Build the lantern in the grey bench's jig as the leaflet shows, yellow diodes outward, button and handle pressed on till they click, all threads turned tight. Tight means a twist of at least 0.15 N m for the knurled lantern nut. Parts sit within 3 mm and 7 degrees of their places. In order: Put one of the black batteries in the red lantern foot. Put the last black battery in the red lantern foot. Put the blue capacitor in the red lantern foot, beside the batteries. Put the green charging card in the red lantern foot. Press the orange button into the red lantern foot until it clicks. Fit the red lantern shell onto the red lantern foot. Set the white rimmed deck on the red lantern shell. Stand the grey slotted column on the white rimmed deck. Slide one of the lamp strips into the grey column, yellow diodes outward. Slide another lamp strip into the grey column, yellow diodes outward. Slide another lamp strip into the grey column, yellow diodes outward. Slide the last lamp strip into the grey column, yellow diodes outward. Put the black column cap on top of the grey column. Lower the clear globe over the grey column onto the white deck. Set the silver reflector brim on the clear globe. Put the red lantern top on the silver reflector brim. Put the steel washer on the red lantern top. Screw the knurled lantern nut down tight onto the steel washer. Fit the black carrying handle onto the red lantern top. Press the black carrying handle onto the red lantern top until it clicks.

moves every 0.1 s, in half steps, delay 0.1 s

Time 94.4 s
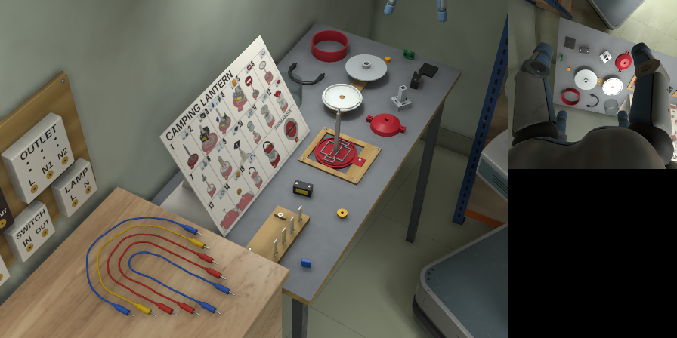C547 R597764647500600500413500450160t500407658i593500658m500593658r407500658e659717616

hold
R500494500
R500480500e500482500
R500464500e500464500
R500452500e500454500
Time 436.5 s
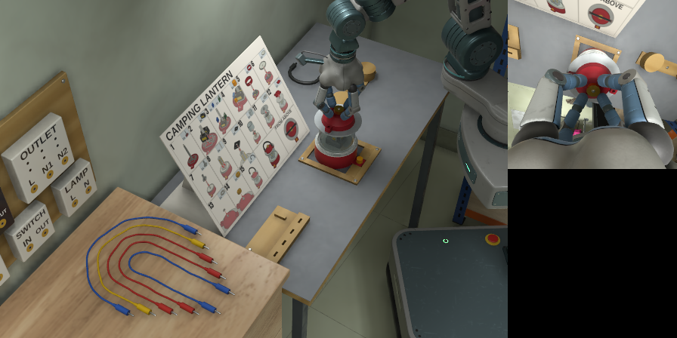C547 R544801586500600500586500551033t500474657i526500657m500526658r475500657e607706605

R500470500
R500466500
R500472500
R500484500
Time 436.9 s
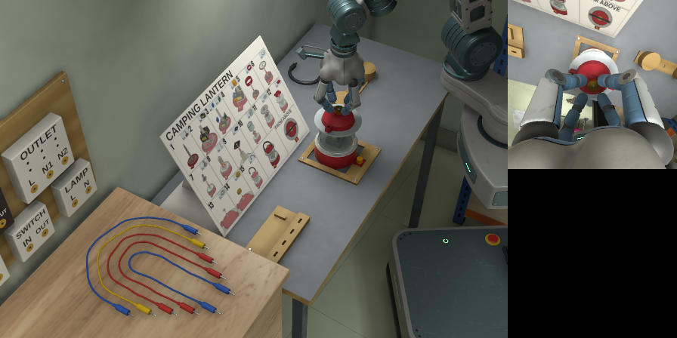C547 R544796586500600500586500551033t500474657i526500657m500526658r474500657e609706605

hold
R500498498
hold
R500500500
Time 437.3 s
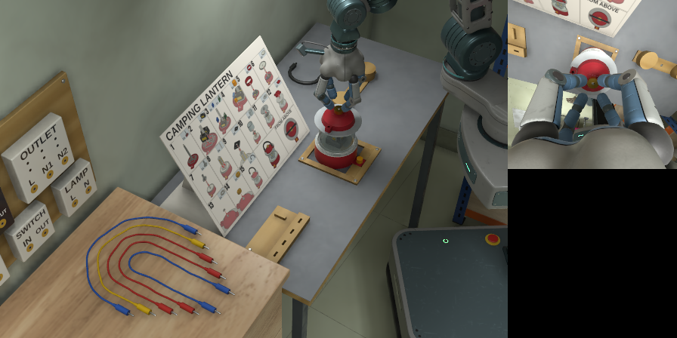C547 R544794586500600500586500551033t500474657i526500657m500526658r474500657e610706606

Rt500512501i509500500m500508500r491500500
Rt500519494i513500502m500517504r487500502
Rt500521492i513500502m500517504r487500502
Rt500523487i514500502m500518503r486500502
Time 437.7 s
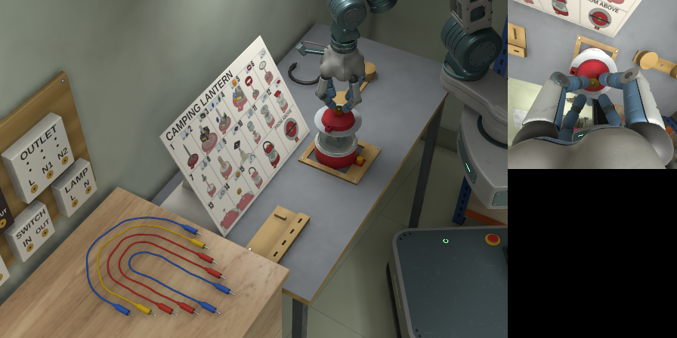C547 R544794586500600500586500551029t500484657i532500658m500532658r468500658e610706606

Rt500519489i513500501m500518502r487500501
Rt500518489i513500500m500518501r487500500
Ri512500499m500518500r488500499
Ri512500499m500518499r488500499
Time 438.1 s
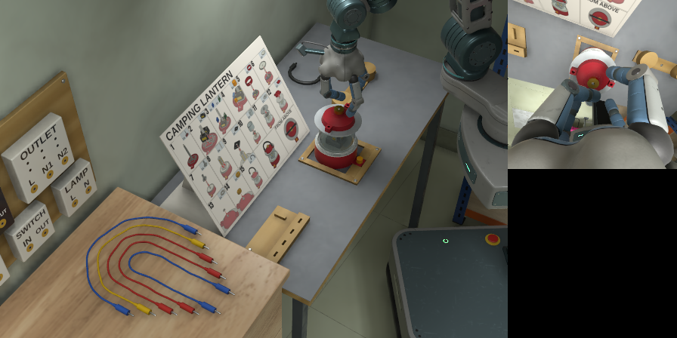C547 R544794586500600500586500551025t500509643i547500660m500553662r453500660e610706606

Ri512500499m500518498r488500499
Ri513500499m500518497r487500499
Ri509500499m500518496r491500499
Rm500518495
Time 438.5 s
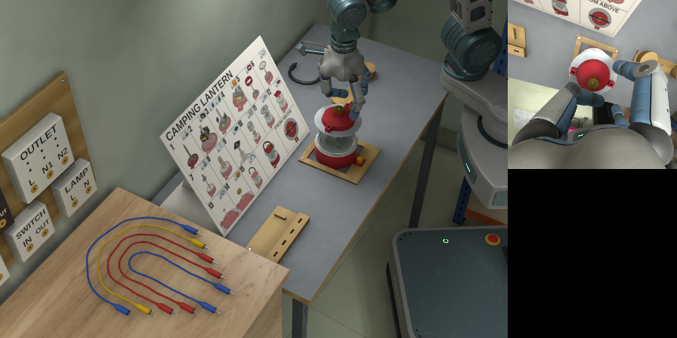C547 R544794586500600500586500551040t500515639i561500659m500574661r439500659e610706606

Rm500518494
R500500502m500517493
R495500519500498500500m500517492
R491502540502496498500m500517491
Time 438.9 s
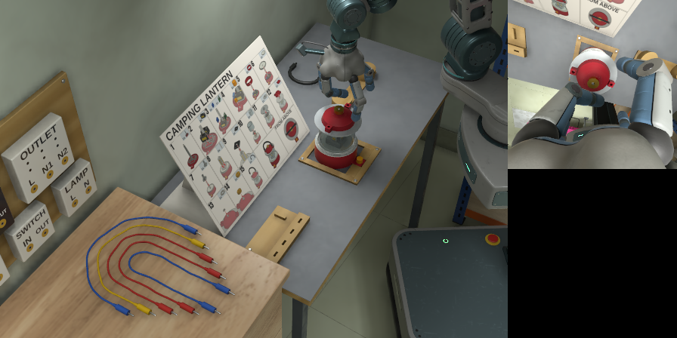C547 R544794586500600500586500552061t500515639i566500658m500595655r434500658e610706606

R485504572503492493500m500516491
R482508597506490491500m500512493
R478510612508486490500m500509494
R477512616510484490500m500507495e461520522
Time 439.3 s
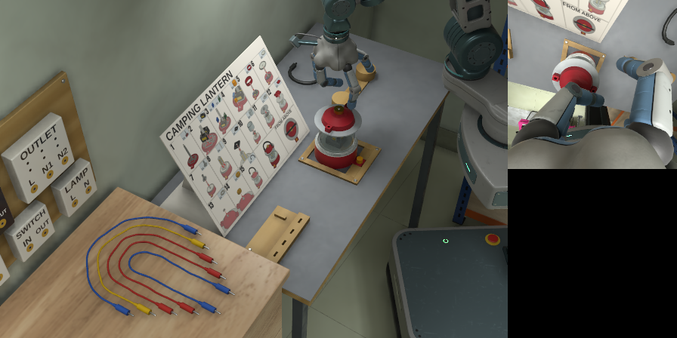C547 R541795599504600502583496556079t500515639i566500658m500613645r434500658e607707608

R475516617510482488500m500506496
R477524616512482488500m500505497
R477532614514480487500m500505497
R476538612514480489500m500505496
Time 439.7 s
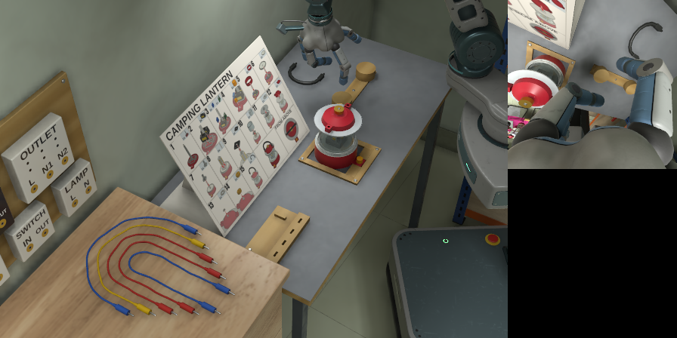C547 R537798624512599509574485565086t500515639i566500658m500620640r434500658e597711612

R478544610514480489500
R478550608514480489500m500502498
R477556604517480491500
R478562600515482493500
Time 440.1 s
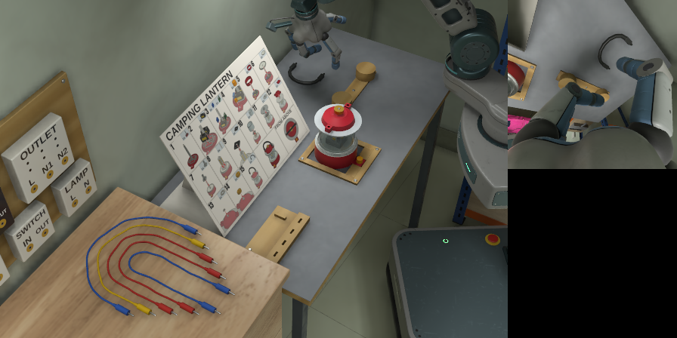C547 R532807648518597519562474574091t500515639i566500658m500625637r434500658e583719616

R483570585513484493500
R488574565511488496500
R491562536510492498500
R494542513506494499500
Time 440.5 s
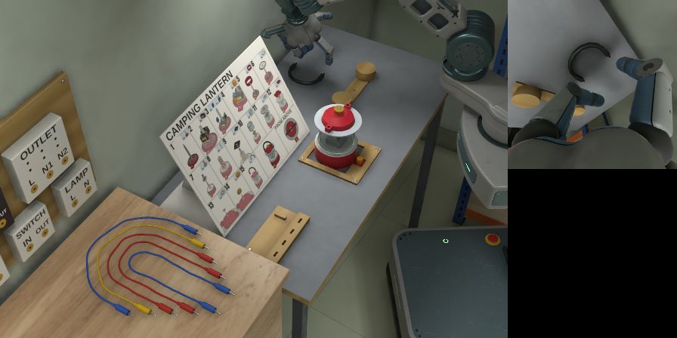C547 R529821666521594528552465578091t500515639i566500658m500625637r434500658e572729622

R498520502
hold
hold
hold
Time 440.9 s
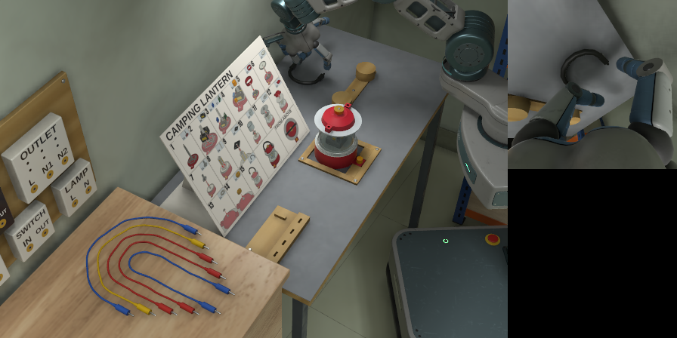C547 R529827668521593531550463578091t500515639i566500658m500625637r434500658e570732622

hold
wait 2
R498514498
R498528498502502500500e494522503
R498540498e493526503
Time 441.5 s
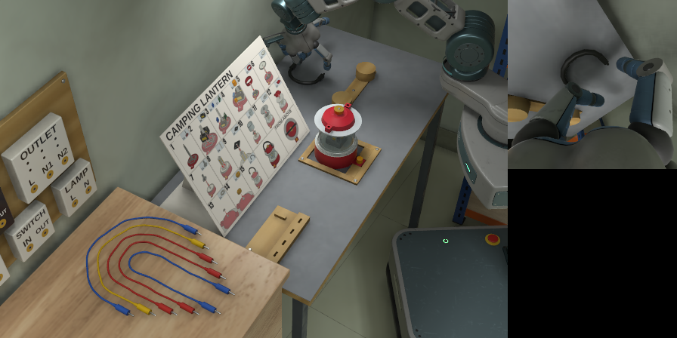C547 R529827668521593531550463578091t500515639i566500658m500625637r434500658e570733622

R500544498
R500536498
R500524498
R500510500
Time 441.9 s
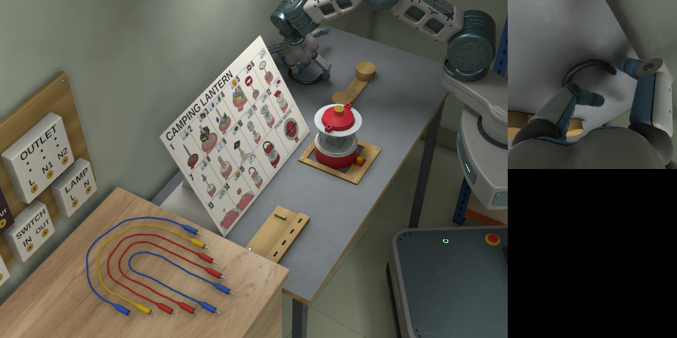C547 R528836667521592532551462577091t500515639i566500658m500625637r434500658e568738623

hold
hold
hold
Ri490500500r510500500
hold
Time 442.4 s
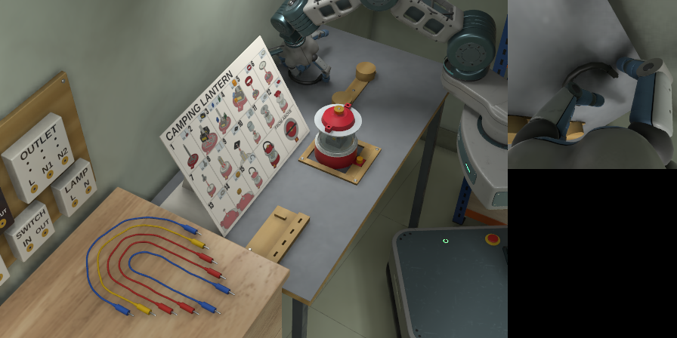C547 R528837667521592532551462577091t500515639i566500658m500625637r434500658e568738623

hold
Ri493500499r507500499
Ri490500499r510500499
Ri488500499r512500499
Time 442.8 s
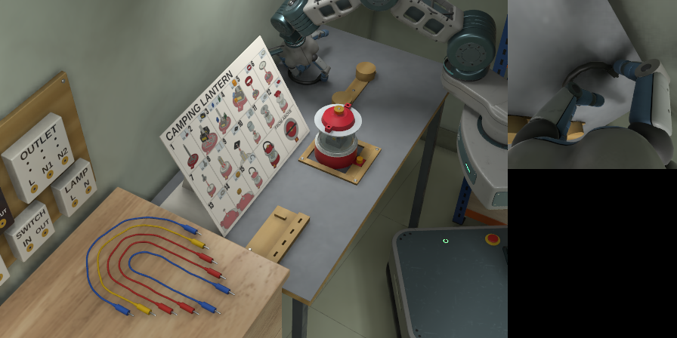C547 R528837667521592532551462577091t500515639i560500658m500625637r440500658e568738623

Ri485500499r515500499
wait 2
R500498500
R500494500
R500490500
R500486500
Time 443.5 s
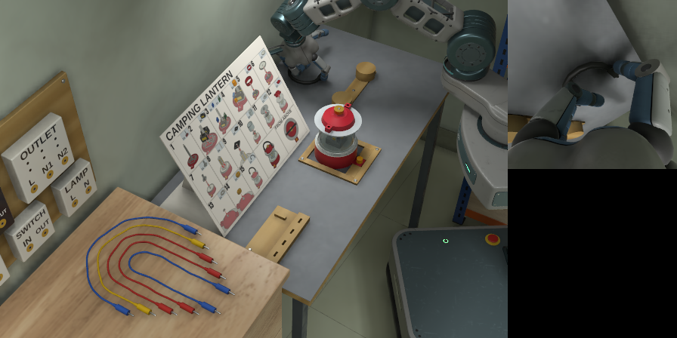C547 R528836667521592532551462577091t500515639i560500658m500625637r441500658e568738623

R500482500
R500480500
R502478500
R502478500
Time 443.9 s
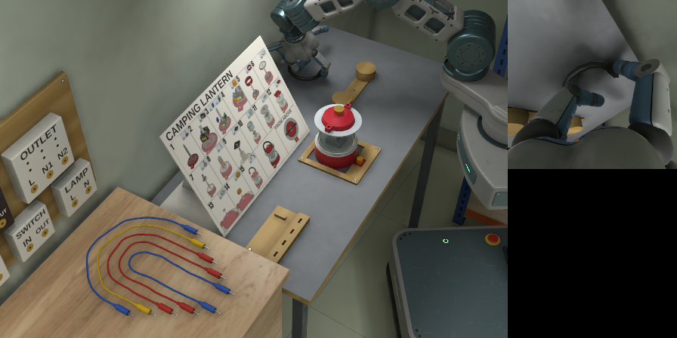C547 R528833667521592532551462577091t500515639i560500658m500625637r441500658e569736623

R500486500
hold
hold
hold
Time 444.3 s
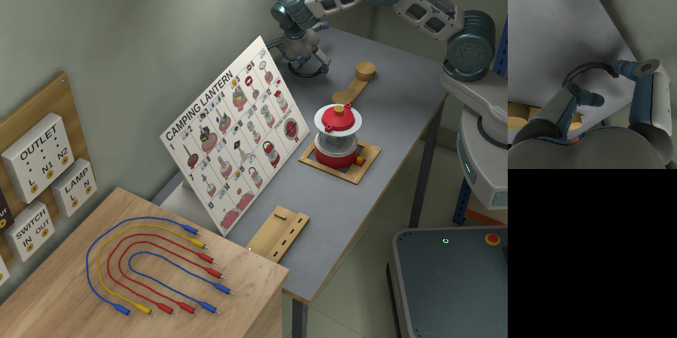C547 R528830667521592532551462577091t500515639i560500658m500625637r441500658e569735622

hold
hold
R500482498500494500500
R503462495500486500500
R511444482500464500500
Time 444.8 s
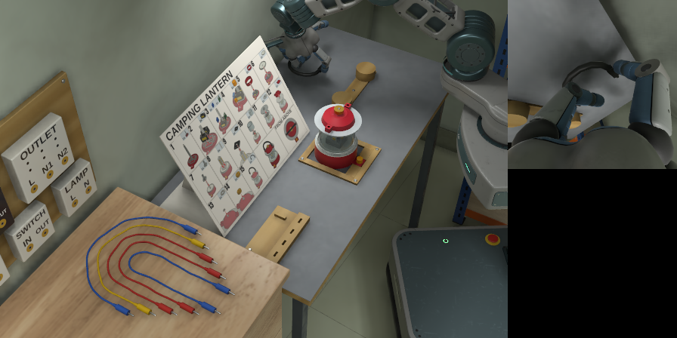C547 R528828667520592532548462579091t500515639i560500658m500625637r441500658e570734622

R518436468500442500500
R524434455500426500500
R527442448500420498500
R526452446500418498500
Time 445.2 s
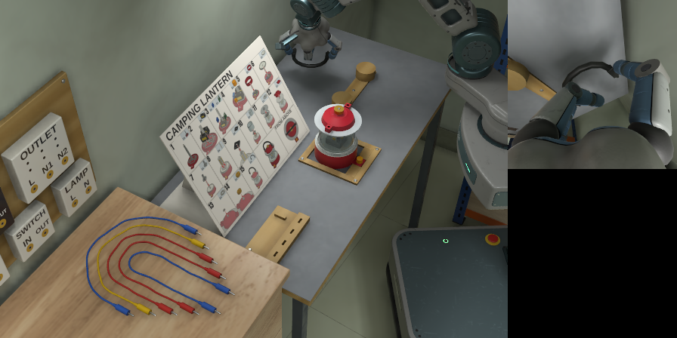C547 R532815660504592538510462592091t500515639i560500658m500625637r441500658e584721618

R527456448500420500500
R527458450500420500500
R526462452500418498500
R524464453500418498500
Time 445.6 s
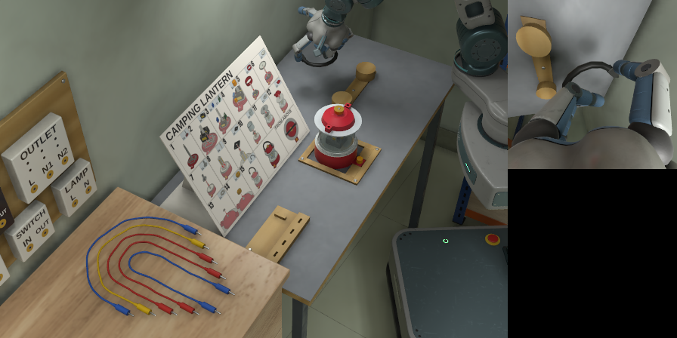C547 R537806649482592535457461581091t500515639i560500658m500625637r441500658e605710616

R522464455498420498500
R521464459492422491500
R519466462490422481500
R513468463489426474500e508504519
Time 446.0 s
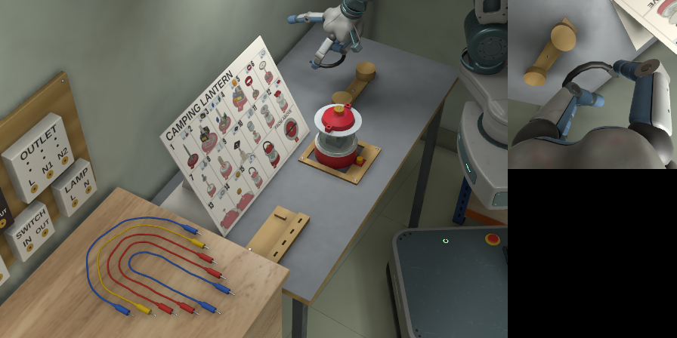C547 R541799639470594517417465544091t500515639i560500658m500625637r441500658e623706617

R513470463489428465500
R513472463495428460500
R509472462498428460500
R507476462503434463500
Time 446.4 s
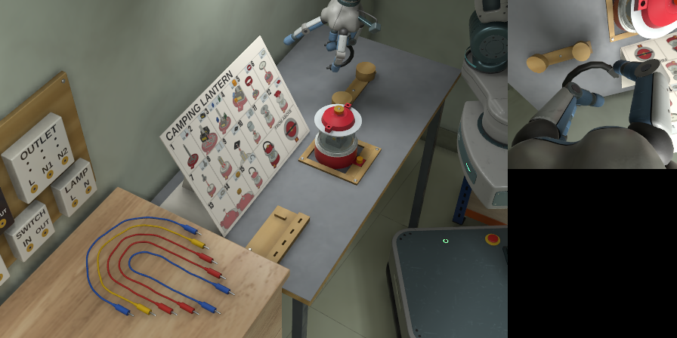C547 R545793631489599501401489494091t500515639i560500658m500625637r441500658e622706620

R508478466508440466500
R508480468511446470500
R506482468511452473500
R505486471514458477500
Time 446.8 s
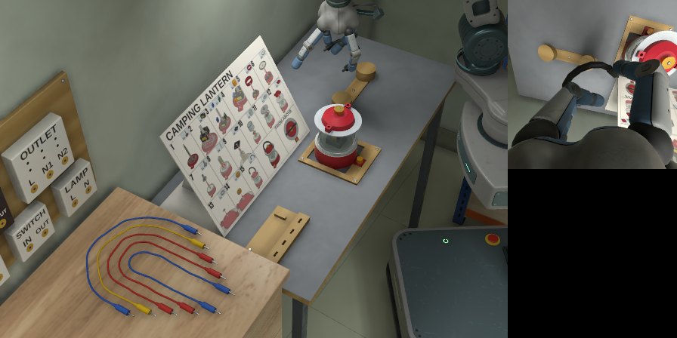C547 R547788624510599506413511453091t500515639i560500658m500625637r441500658e612708616

R505488471515460481500
R504490469515462483500
R506490468517462483500
R507488464523454481500
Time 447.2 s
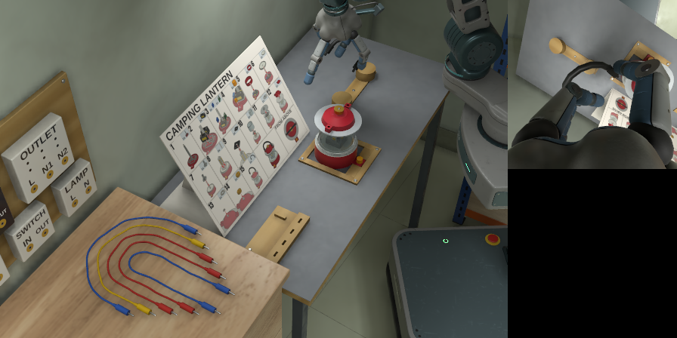C547 R549785619518597519432526431091t500515639i560500658m500625637r441500658e604708607

R508486456527446481500
R511484449533438482500
R512486445538434485500e499488417
R509490439541430488500e516488424
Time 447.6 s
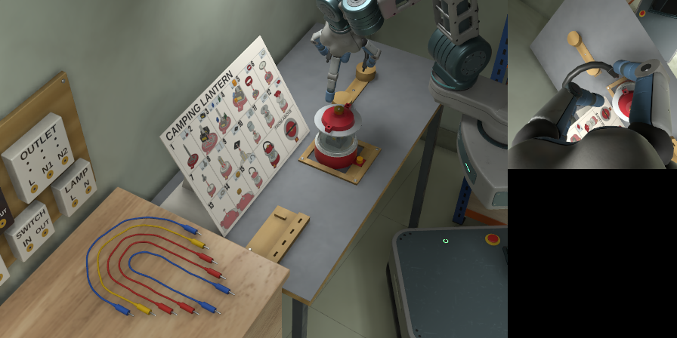C547 R550781611515588544469547417091t500515639i560500658m500625637r441500658e598707593

R506494434541428492500
R502500436543428500500
R496508438540430505500
R492522436536430509500
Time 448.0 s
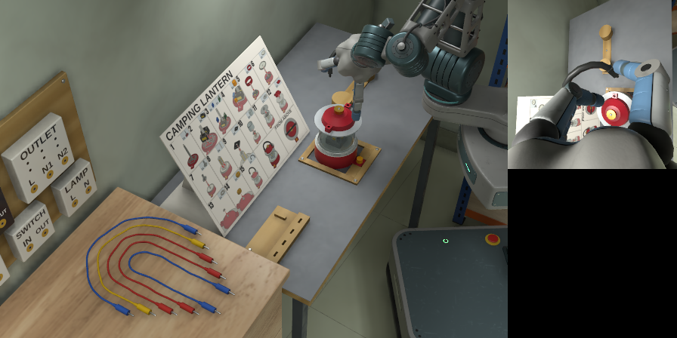C547 R550780599487571569512571430091t500515639i560500658m500625637r441500658e603705582

R491532441535430514500
R493538454530436517500
R495544464523442516500
R498556480519446517500
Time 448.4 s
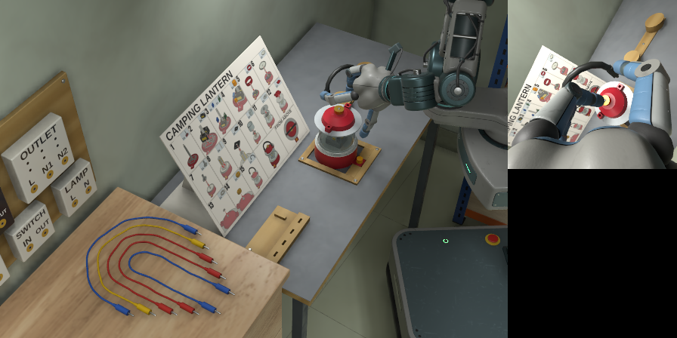C547 R547786587446549568530587461091t500515639i560500658m500625637r441500658e605705574

R501562486516452517500
R503556493510468510500e543552469
R502542500503484504500e523538483
R500524502e507518495
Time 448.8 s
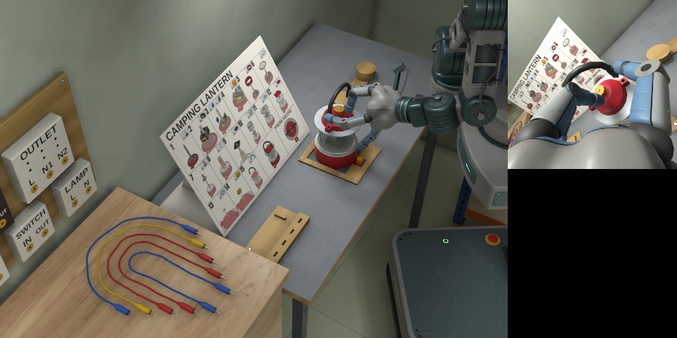C547 R547797584424536554529593480091t500515639i560500658m500625637r441500658e614715565

hold
hold
hold
hold
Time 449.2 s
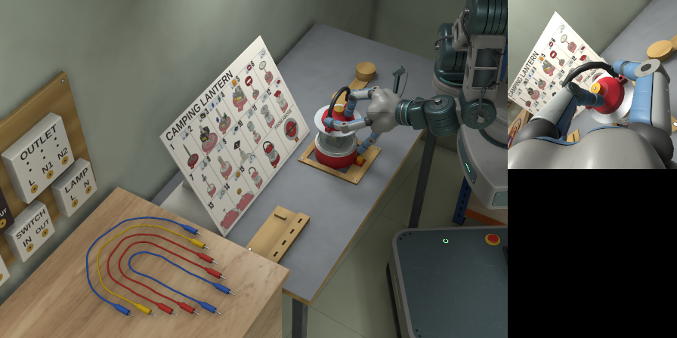C547 R547799584423536552530593479091t500515639i560500658m500625637r441500658e615717565

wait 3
R500506502
R502512502498500502500
R502512502e508512499
R500508500e507512505
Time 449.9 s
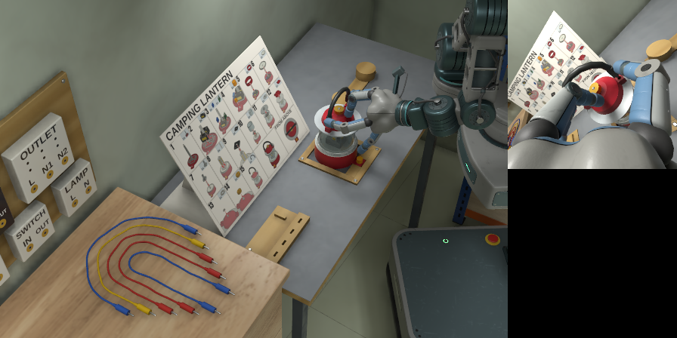C547 R547800584423536552529593479091t500515639i560500658m500625637r441500658e615718564

R500506502e502506502
R498506500i493500500r507500500
R498506500t500502499i490500499r510500499
Rt500504499i487500499r513500499
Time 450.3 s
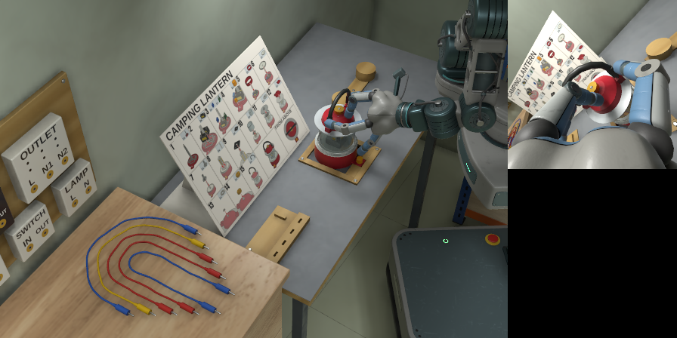C547 R547801584423536552529593479092t500514640i560500658m500625637r440500658e616720564

Rt500505498i485500499r515500499
R498506500t500506497
Rt500506495
hold
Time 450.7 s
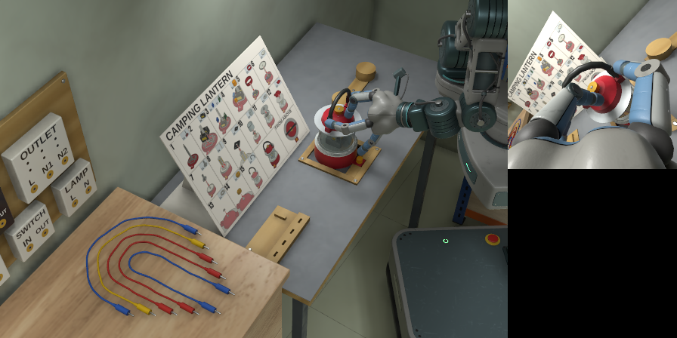C547 R547801584423536552529593478091t500515641i560500658m500625637r441500658e616719564

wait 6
R498504500
R498498500
R498496500
R500496500i495500500r505500500
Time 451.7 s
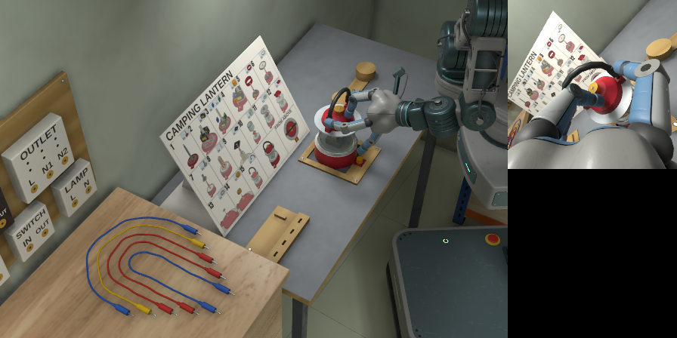C547 R547800584423536552529593478088t500518638i560500658m500625637r441500658e616719565

Rt500501499i491500499r508500499
Ri488500499r511500499
Ri486500499r513500499
Ri485500499r515500499
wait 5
R500502500
R498504500500498498500
